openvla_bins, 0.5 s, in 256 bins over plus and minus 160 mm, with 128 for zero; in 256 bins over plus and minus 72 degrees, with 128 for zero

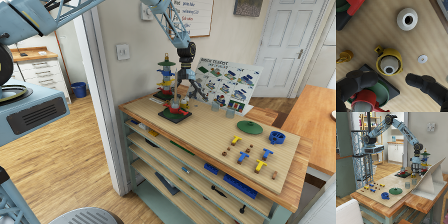R 105 -89 996, 0 94 34, 100 -1 3, 47, tips 0 -36 158, 30 124 157, 0 34 160, -30 121 160. Camera 471, 1 -88 -48

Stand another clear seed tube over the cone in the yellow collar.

169 121 114 127 168 150 78 128 128 128 128 128 128 128 128 128 128 128 128
